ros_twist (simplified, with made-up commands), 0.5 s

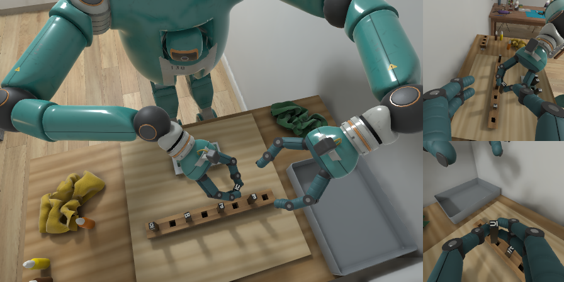R 604 -43 1020, 63 56 -54, 66 -75 0, 9, tips 0 -13 145, 12 14 146, -12 13 147. L 642 8 1121, 0 -76 -65, -100 0 0, 65, tips 0 42 145, 12 -40 147, -12 -41 146. Base. Camera 722 -161 1551, -42 18 -89, 36 93 3

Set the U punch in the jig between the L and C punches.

right_twist: {linear: {x: -0.066, y: -0.012, z: 0.031}, angular: {x: 0.00, y: 0.00, z: -1.23}}
right_gripper: {position: 0.000}
right_thumb: {thumb_x: 0.000, thumb_y: 0.000, thumb_z: 0.000}
right_index: {index_x: 0.000, index_y: 0.000, index_z: 0.000}
right_middle: {middle_x: 0.000, middle_y: 0.000, middle_z: 0.000}
left_twist: {linear: {x: 0.000, y: 0.000, z: 0.000}, angular: {x: 0.00, y: 0.00, z: 0.00}}
left_gripper: {position: 0.065}
left_thumb: {thumb_x: 0.000, thumb_y: 0.000, thumb_z: 0.000}
left_index: {index_x: 0.000, index_y: 0.000, index_z: 0.000}
left_middle: {middle_x: 0.000, middle_y: 0.000, middle_z: 0.000}
cmd_vel: {linear: {x: 0.000, y: 0.000}, angular: {z: 0.000}}
